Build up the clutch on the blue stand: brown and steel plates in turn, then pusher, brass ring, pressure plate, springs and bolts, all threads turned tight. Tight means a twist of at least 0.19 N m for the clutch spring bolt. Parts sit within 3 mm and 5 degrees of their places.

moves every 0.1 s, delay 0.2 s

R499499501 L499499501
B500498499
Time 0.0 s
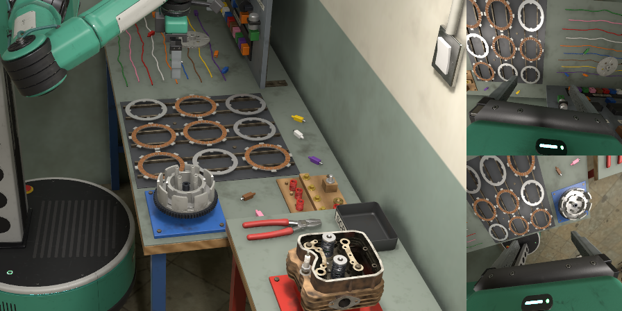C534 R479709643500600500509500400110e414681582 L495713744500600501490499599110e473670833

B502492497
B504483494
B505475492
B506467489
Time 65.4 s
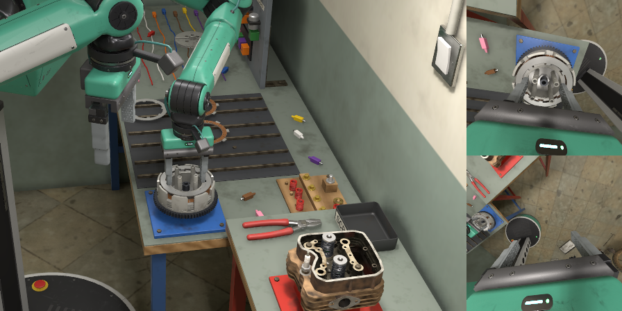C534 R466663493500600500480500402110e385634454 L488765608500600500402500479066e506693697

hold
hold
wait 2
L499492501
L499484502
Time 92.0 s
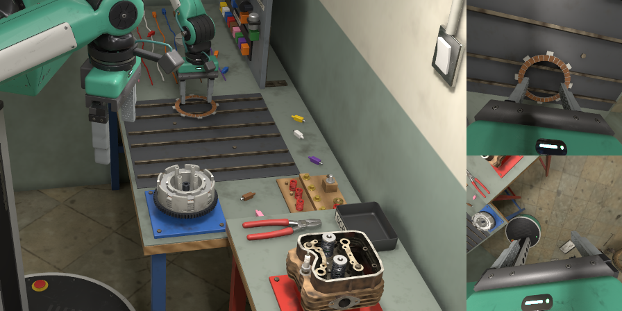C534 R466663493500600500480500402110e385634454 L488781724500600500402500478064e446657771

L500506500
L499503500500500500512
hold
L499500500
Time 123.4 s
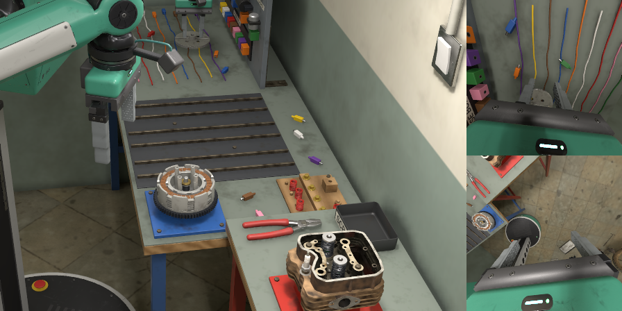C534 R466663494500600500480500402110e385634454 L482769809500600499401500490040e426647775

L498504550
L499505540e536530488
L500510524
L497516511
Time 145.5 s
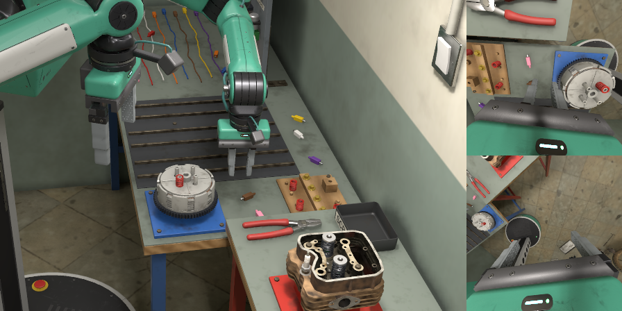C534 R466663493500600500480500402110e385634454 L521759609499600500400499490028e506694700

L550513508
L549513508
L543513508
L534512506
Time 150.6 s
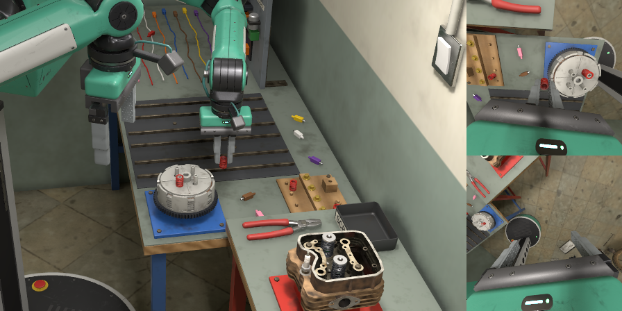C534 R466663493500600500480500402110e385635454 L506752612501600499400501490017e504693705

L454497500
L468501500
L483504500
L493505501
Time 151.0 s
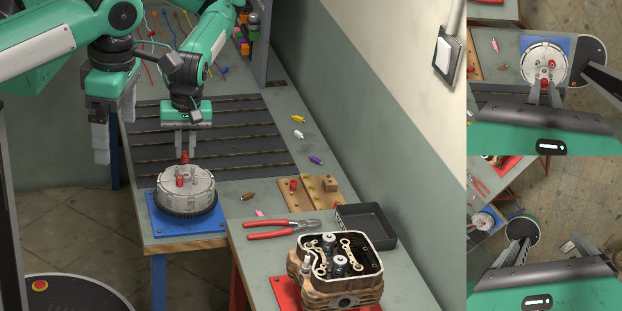C534 R466663493500600500480500402110e385634454 L485750611501600499400501490017e503697703

L498503502
hold
L500500501
hold
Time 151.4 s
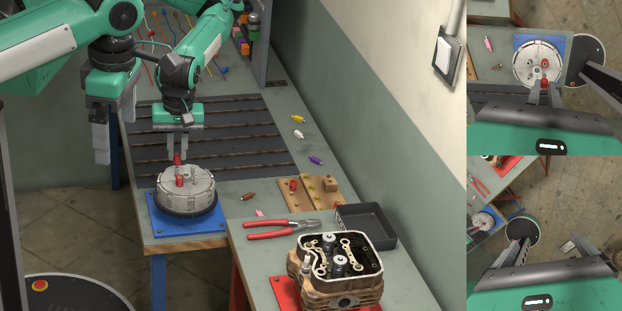C534 R466663493500600500480500402110e385634454 L482752611500600499400500490017e502700702

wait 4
L499501501
L499502501
L499504501
L499505501
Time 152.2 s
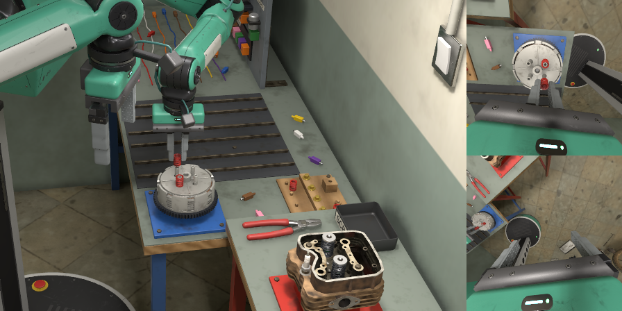C534 R466663493500600500480500402110e385634454 L482752611500600499400500490017e502700702

L499505502
L499505502
L499503501
hold
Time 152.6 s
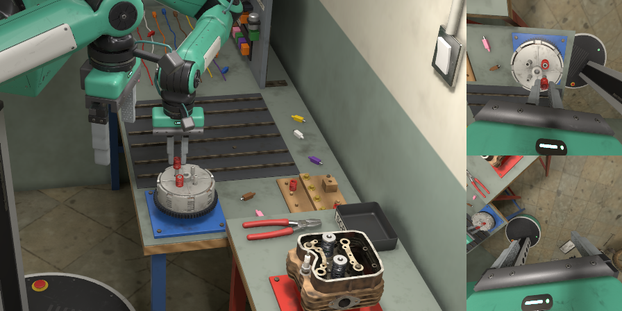C534 R466663493500600500480500402110e385634454 L482755611500600499400500490017e501701702

hold
hold
L500503501
L500507501
L499509501
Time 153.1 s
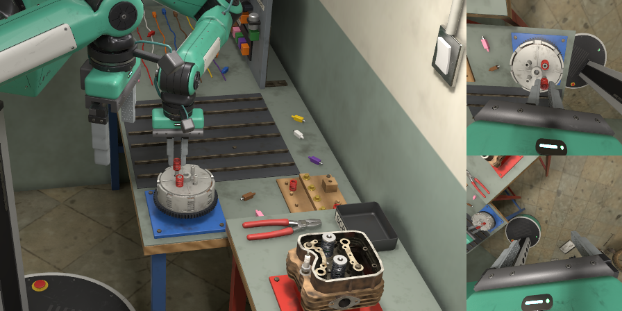C534 R466663493500600500480500402110e385634454 L482755611500600499400500490017e501701702

L499508501
L499506501
L499503501500500500510
L499501501500500500508
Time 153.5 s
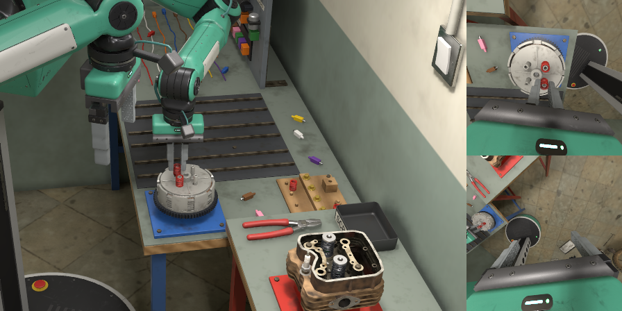C534 R466663493500600500480500402110e385634454 L482759611500600499400500490017e500702703

hold
hold
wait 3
L500492502
L504485503500500500503
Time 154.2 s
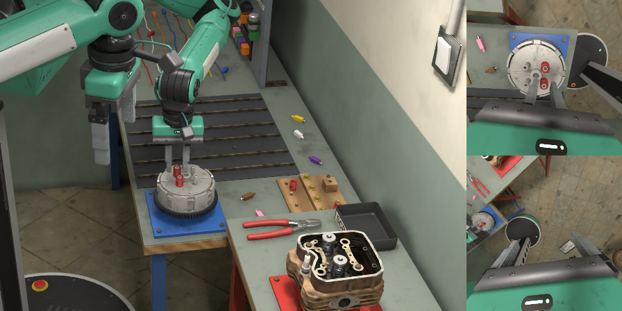C534 R466663493500600500480500402110e385634454 L482760611500600500400500490025e500703703

L516486506
L529491510
L541496513
L548500515
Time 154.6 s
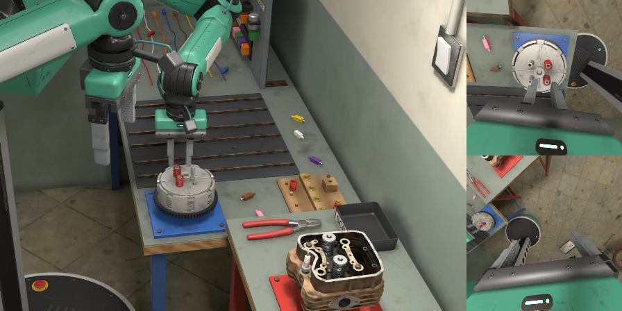C534 R466663493500600500480500402110e385634454 L485756612500600500400500490028e501700704

L551505517
L550508516
L550511516e502489508
L550512516
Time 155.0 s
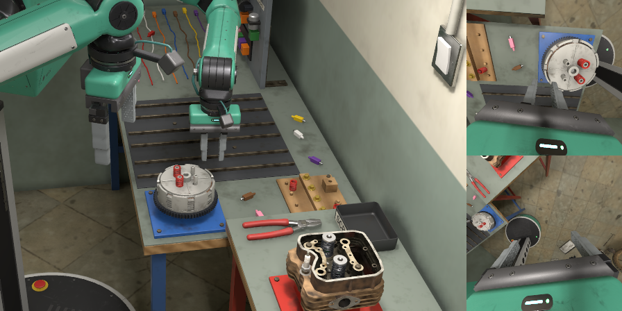C534 R466663493500600500480500402110e385634454 L505756619500600500400500490028e501694711

L549513516
L549513516
L550513516
L549513515
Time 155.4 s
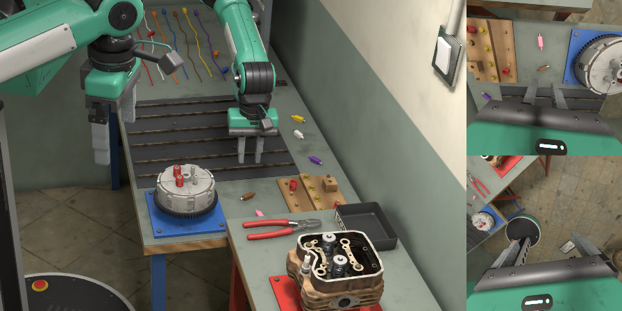C534 R466663493500600500480500402110e385635454 L526761626499600500400499490028e502690714

L542512514
L533512511
L520514507
L507515503
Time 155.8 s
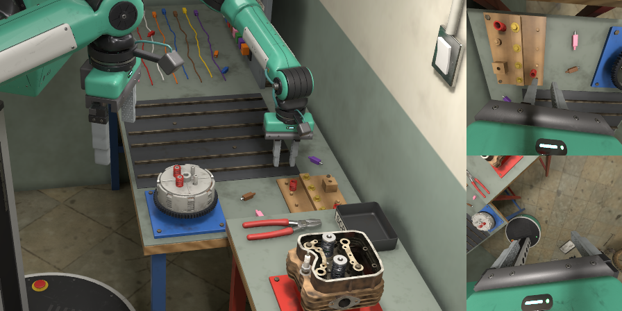C534 R466663493500600500480500402110e385635454 L547767632499600500400499490028e503690711

L500511502
L499505501
hold
hold
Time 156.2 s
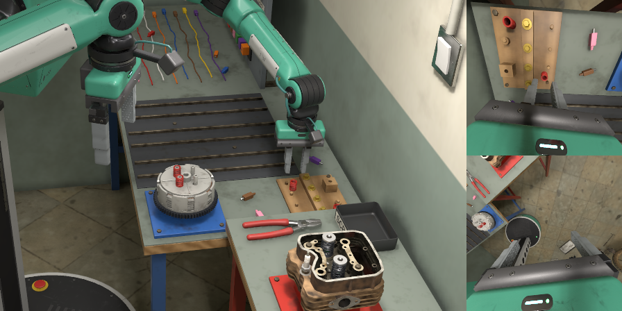C534 R466663493500600500480500402110e385635454 L552773634499600500400499490028e503692709

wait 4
L499499500
hold
hold
hold
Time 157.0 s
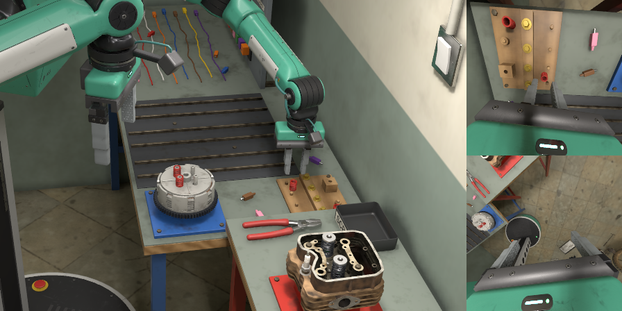C534 R466663493500600500480500402110e385635454 L552773634500600500400500490028e503692709

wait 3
L499504501
L499510501
L499513501
L499512501
L499512501
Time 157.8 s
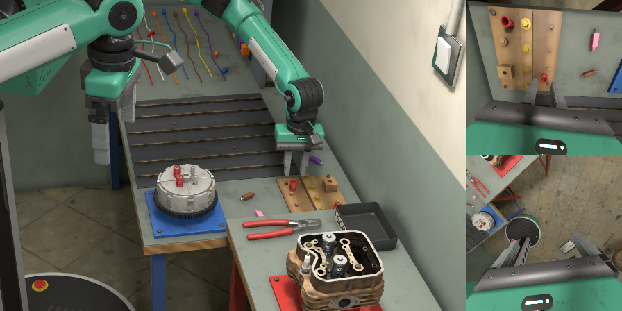C534 R466663493500600500480500402110e385635454 L552776634500600500400500491028e503693708

L500511501
L500507501
L499503501
L499501501
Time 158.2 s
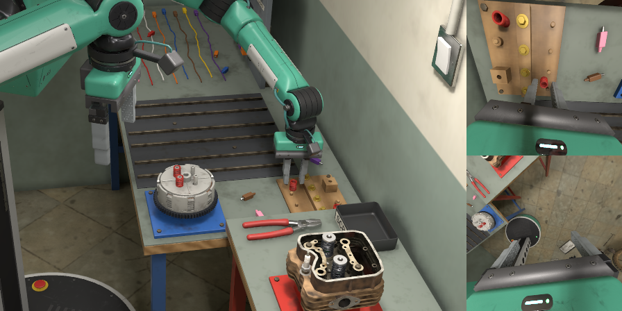C534 R466663493500600500480500402110e385635454 L552781634500600500400500491028e503695706

hold
hold
L499499501500499500484
hold
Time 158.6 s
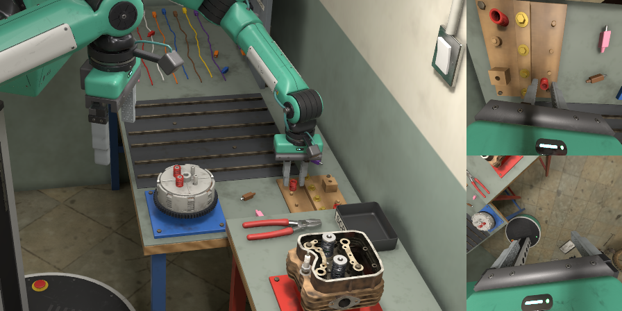C534 R466663493500600500480500402110e385635454 L552782634500600500400500491028e502696706

hold
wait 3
L499495501
L499490501
L500485501
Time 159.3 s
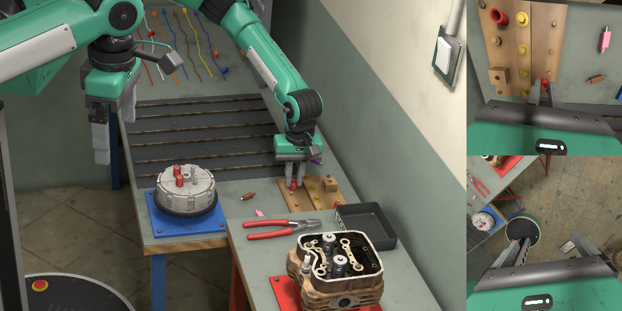C534 R466663493500600500480500402110e385635454 L552782634500600500401500490017e502696706

L499482500
L492479498
L482479494
L471479488
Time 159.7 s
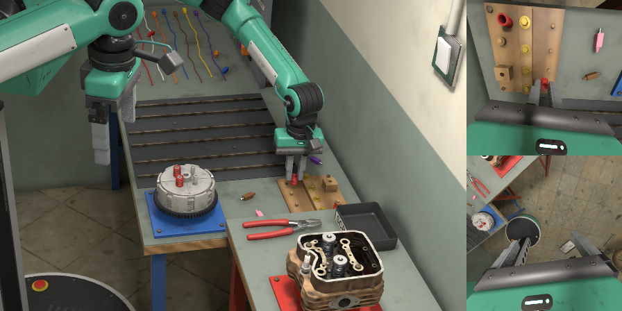C534 R466663493500600500480500402110e385635454 L552777634500600500401500490017e503694708

L462479483
L457479481
L456479481
L456479480
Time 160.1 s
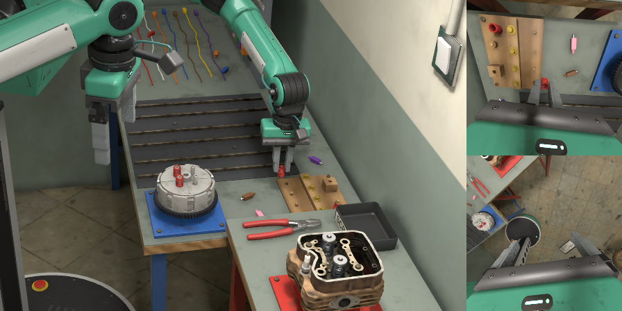C534 R466663493500600500480500402110e385635454 L541768628500600500401500490017e503691710

L457479481
L457479481
L456479481
L455481480
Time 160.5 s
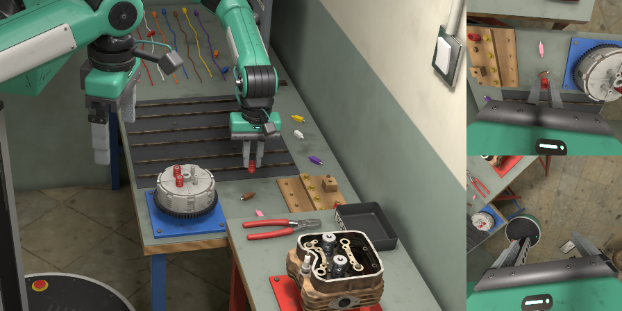C534 R466663493500600500480500402110e385635454 L523759619500600500401500490017e504692709

L455483481
L457488482
L463494484
L475500490
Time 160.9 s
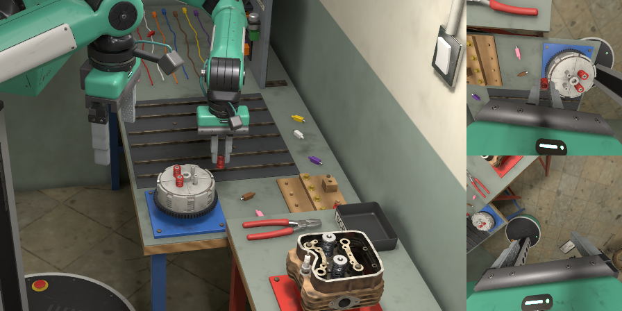C534 R466663493500600500480500402110e385634454 L504751610500600500401500490017e505693703

L488504496
L495505499
L498503500500501500500
L499501501
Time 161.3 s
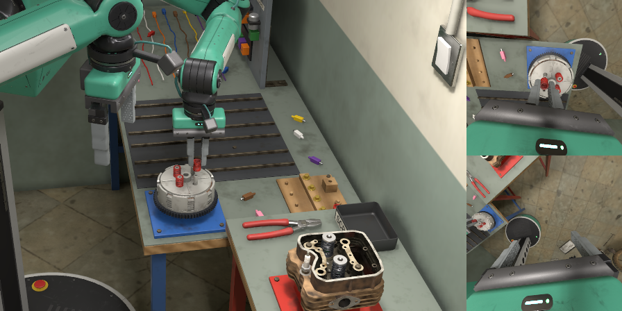C534 R466663493500600500480500402110e385634454 L494751605500600500401500489017e505696697

hold
hold
hold
hold
hold
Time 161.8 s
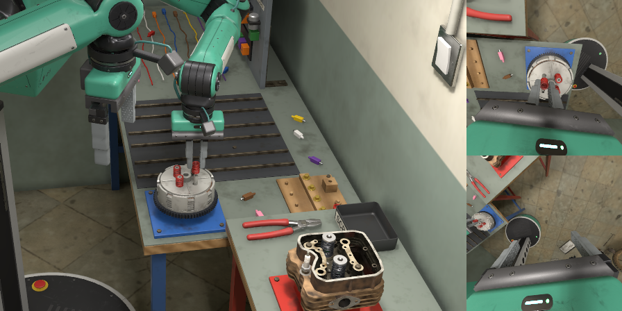C534 R466663493500600500480500402110e385634454 L493752604500600500400500490017e505697696

L500501502
L500503502
L500505502
L500505501
L499505501
L499505501
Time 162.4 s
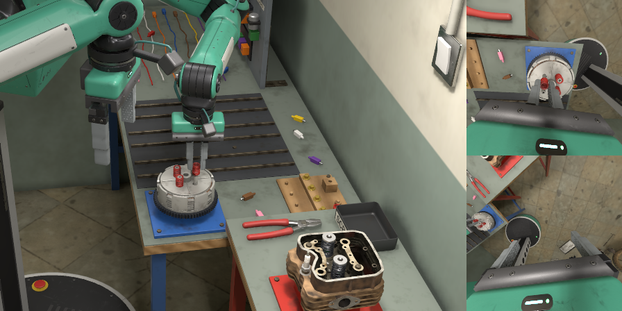C534 R466663493500600500480500402110e385634454 L493753605500600500400500490017e505697697

hold
hold
hold
L499503501
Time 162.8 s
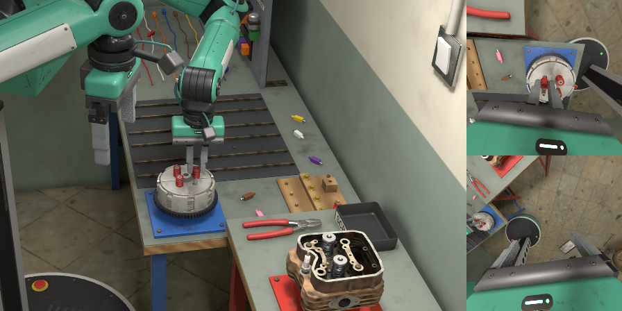C534 R466663493500600500480500402110e385634454 L493755605500600500400500490017e504698697

L499507501
L499509501
L499509501
L499506501
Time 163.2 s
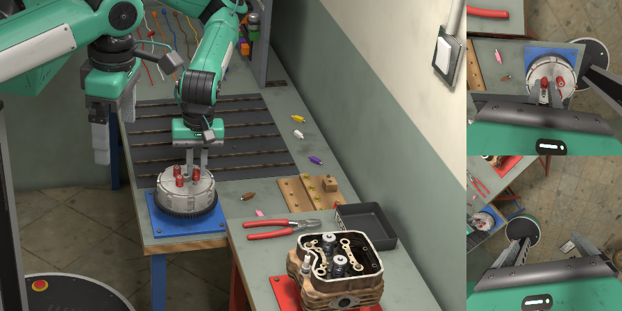C534 R466663493500600500480500402110e385634454 L493757605500600500400500490017e504699697

L500503501500500500510
L500500501500500500508
hold
hold
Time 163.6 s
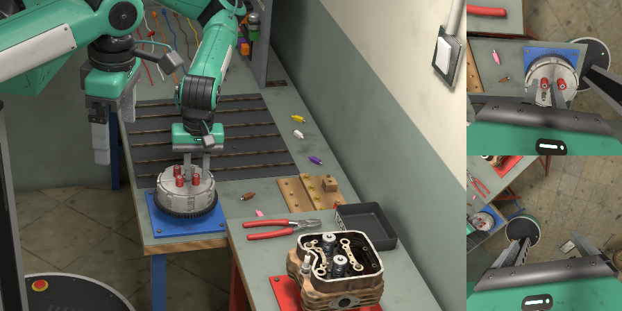C534 R466663493500600500480500402110e385634454 L493760605500600500400500490025e503700697

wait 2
L500492501
L503486501500500500503
L515486502
L528490503
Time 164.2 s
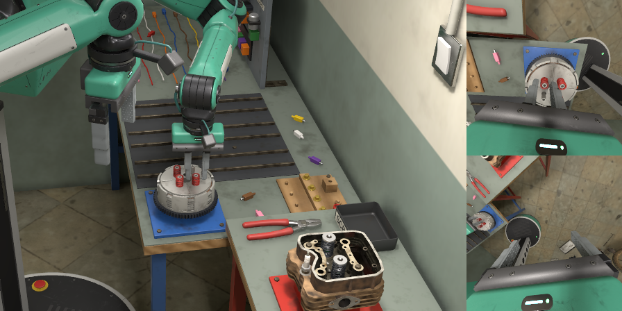C534 R466663493500600500480500402110e385634454 L494759605500600500400500490025e503699697

L541497504
L549503504
L552507504
L552508504
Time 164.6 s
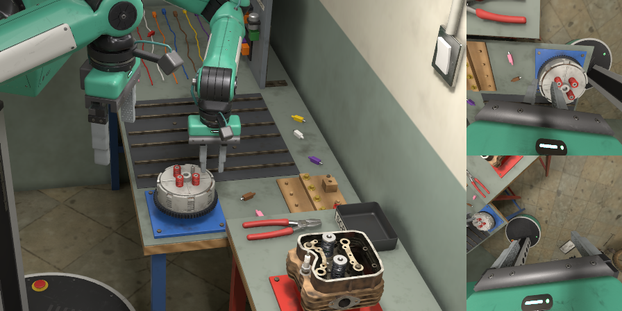C534 R466663493500600500480500402110e385634454 L505755605500600500400500490028e506695698

L552509504499500499500
L551509504
L551509504
L552509504
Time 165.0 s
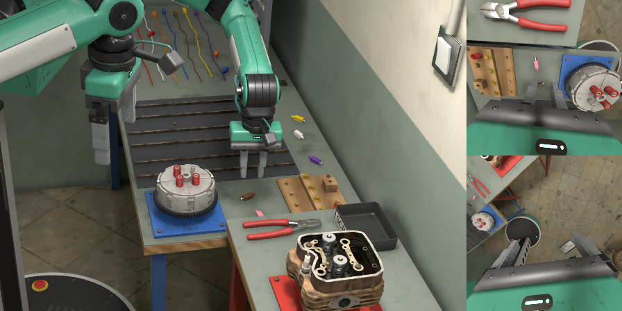C534 R466663493500600500480500402110e385634454 L528759607500600500400500490028e507692697

L552509504
L551509504
L552509504
L550509503
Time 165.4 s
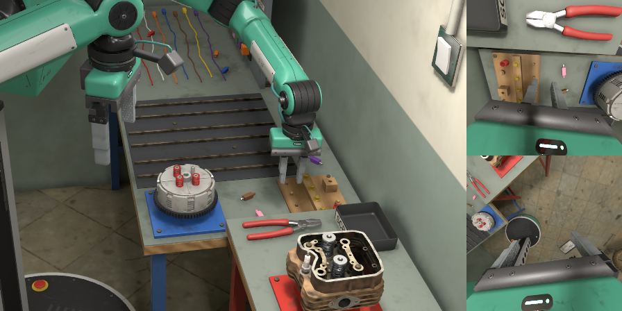C534 R466663493500600500480500402110e385634454 L550763609499600500400499490028e509691691

L543509503
L534510502
L520512502
L507513501
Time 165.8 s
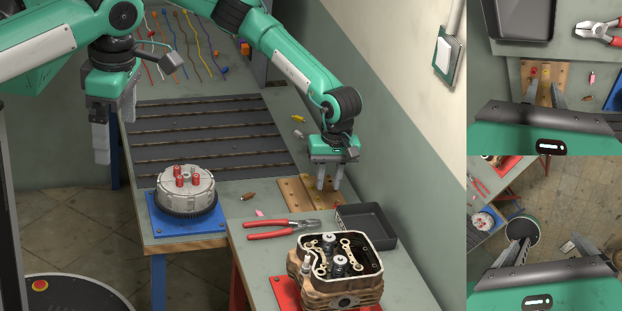C534 R466663493500600500480500402110e385635454 L571767611499600500400499490028e511689678

L500510501
L499505501
L498502501
hold
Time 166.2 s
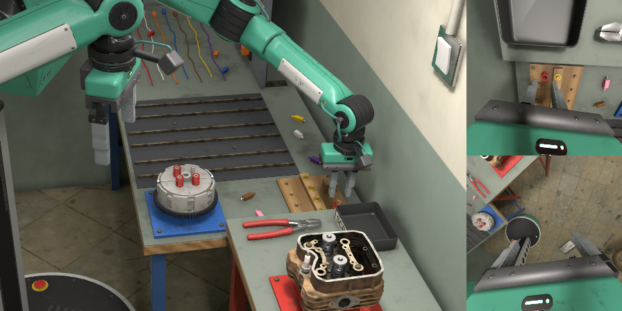C534 R466663493500600500480500402110e385635454 L577772611500600500400500490028e511691671

hold
hold
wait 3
L499505501
L499511502
